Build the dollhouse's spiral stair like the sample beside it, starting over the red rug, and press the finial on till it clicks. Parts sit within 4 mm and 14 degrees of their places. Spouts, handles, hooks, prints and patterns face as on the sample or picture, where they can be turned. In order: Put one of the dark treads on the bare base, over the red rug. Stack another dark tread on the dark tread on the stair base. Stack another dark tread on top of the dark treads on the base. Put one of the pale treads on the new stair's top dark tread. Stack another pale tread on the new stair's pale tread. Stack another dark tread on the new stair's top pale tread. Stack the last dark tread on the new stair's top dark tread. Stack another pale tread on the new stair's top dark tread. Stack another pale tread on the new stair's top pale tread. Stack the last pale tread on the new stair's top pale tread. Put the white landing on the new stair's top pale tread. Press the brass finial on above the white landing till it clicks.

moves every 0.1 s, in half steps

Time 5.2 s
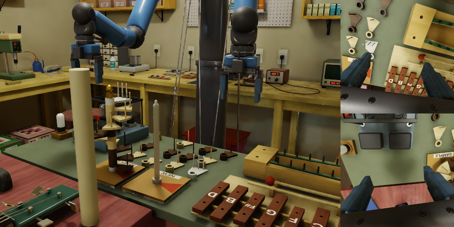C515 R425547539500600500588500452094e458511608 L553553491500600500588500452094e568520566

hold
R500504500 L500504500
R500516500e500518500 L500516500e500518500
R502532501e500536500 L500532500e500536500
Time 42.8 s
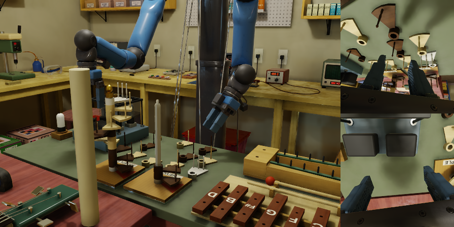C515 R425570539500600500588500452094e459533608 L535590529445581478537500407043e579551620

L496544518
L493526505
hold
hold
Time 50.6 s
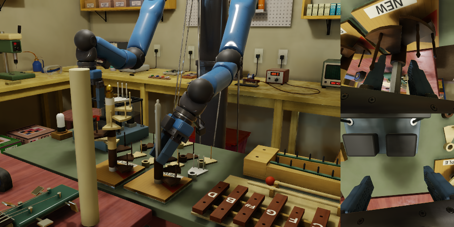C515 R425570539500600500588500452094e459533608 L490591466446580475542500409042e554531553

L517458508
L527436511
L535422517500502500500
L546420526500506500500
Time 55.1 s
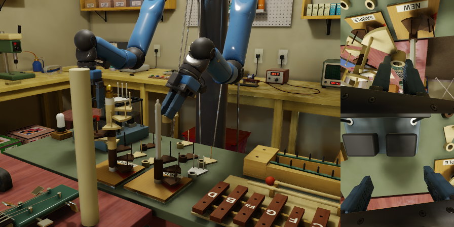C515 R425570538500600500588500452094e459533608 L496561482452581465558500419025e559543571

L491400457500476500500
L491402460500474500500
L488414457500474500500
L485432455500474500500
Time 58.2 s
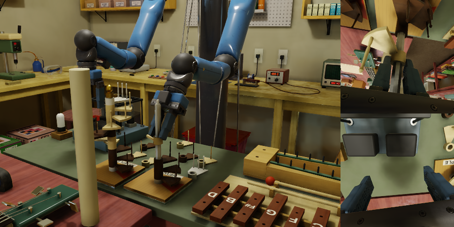C515 R425570539500600500588500452094e459533608 L490574466466580451583500444025e551537563

L500560500
L500538500500500500517
L500516500
hold
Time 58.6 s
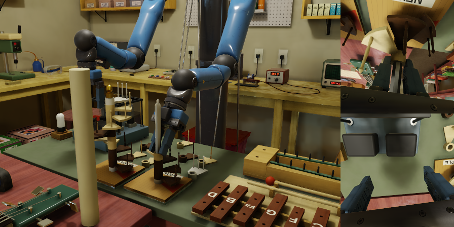C515 R425570539500600500588500452094e459533608 L490586466466580450583500444025e551537563

hold
hold
hold
hold
hold
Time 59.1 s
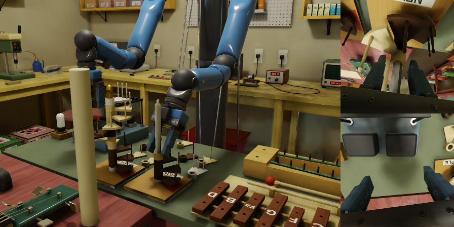C515 R425570539500600500588500452094e459533608 L490586466466580451583500444042e551537563

L505478509
L513454518500502500500
L524434531500510500500
L532422543500518500500
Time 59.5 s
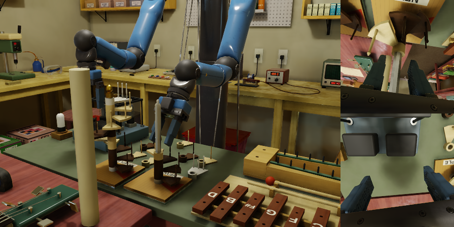C515 R425570538500600500588500452094e459533608 L493577469465580452581500441042e554540567

L535428553500526500500
L532442556500532500500
L526462554500536500500
L517478549501538498500
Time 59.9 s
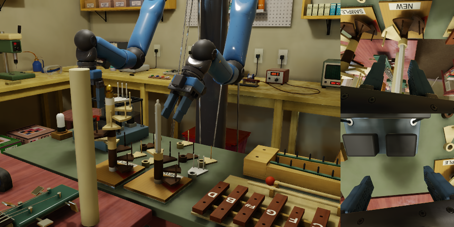C515 R425570539500600500588500452094e459533608 L500564481455580460565500424042e560544572

L507494546501538498500
L495506545500536500500
L481520543502536501500
L469530542502536501500
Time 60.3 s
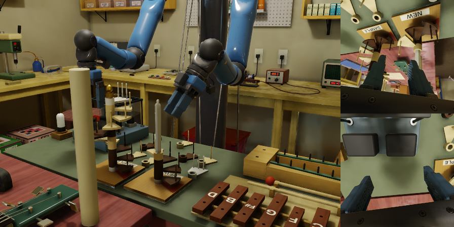C515 R425570539500600500588500452094e459533608 L499565491446580475542500409042e563545574

L458540540500536500500
L448550540500536500500
L440556540500536500500
L438558540500536500500
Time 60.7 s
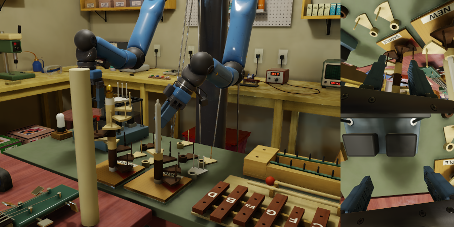C515 R425570539500600500588500452094e459533608 L488576500441580491515500401042e560545575

L444550542500536500500
L453544547500536500500
L451546545500536500500
L451554543500532500500
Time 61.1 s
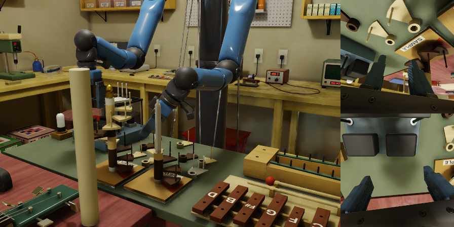C515 R425570539500600500588500452094e459533608 L476587510441580508487500401042e555542572

L461548530500522500500
L474540517500510500500
L484522508500504500500
hold
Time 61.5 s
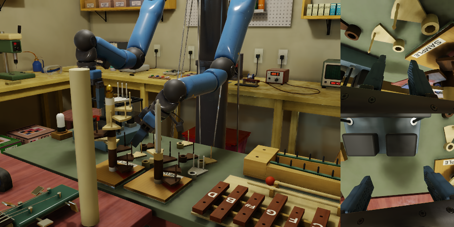C515 R425570539500600500588500452094e459533608 L469596515442580515476500403042e550540570

hold
hold
L493516502
L482534503
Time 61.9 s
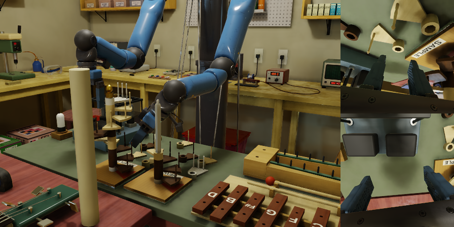C515 R425570539500600500588500452094e459533608 L469598515442580515476500403042e550540570

L475544506
L474546507
L481536505
L489522504
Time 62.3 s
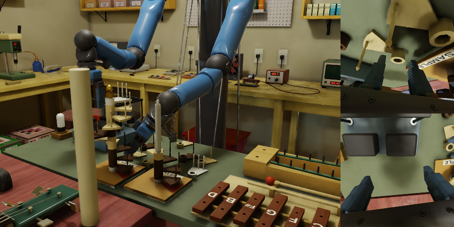C515 R425570539500600500588500452094e459533608 L463607516442580515476500403042e545537567

L495510503
hold
hold
L502500501500500500476
L500500500
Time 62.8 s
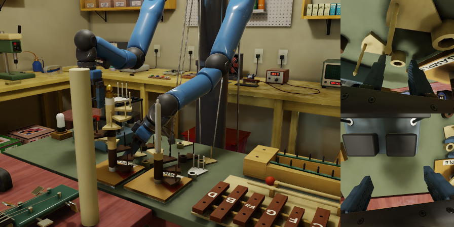C515 R425570539500600500588500452094e459533608 L463608516442580514476500403042e545536567

hold
hold
hold
hold
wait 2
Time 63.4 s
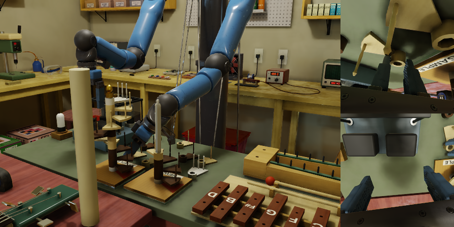C515 R425570539500600500588500452094e459533608 L463608516442580515476500403027e545536567

L503474500500496500500
L507448495500492500500
L515428484500482500500
L523418475500472500500
